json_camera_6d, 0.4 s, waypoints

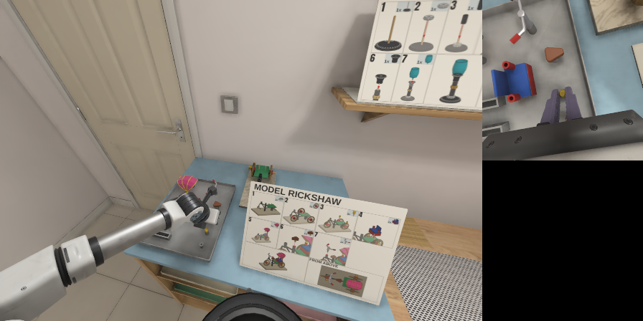R -124 235 652, 10 46 88, 97 14 -19, 12. Base. Head 9 38. Camera 626, 0 -79 -62
{"arm": {"position": [-0.124, 0.235, 0.652], "rotation": [0.214, -0.875, 0.435, 0.972, 0.144, -0.188], "gripper": 0.012}, "base": [0.000, 0.000, 0.000], "head": [0.156, 0.663]}

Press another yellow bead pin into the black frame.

{"arm": {"position": [-0.124, 0.225, 0.645], "rotation": [0.210, -0.875, 0.435, 0.973, 0.142, -0.184], "gripper": 0.000}, "base": [0.000, 0.000, 0.000], "head": [0.155, 0.663]}
